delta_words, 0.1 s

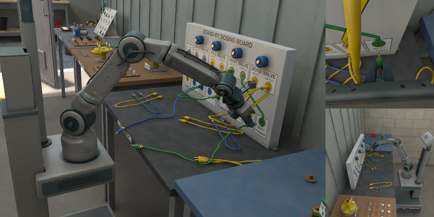R 367 504 1139, 58 77 27, 41 1 -91, 15. Base. Camera 604, 2 37 93, 100 -4 0

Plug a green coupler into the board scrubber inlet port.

R up 1 tipaway 0 close 15 B500500500
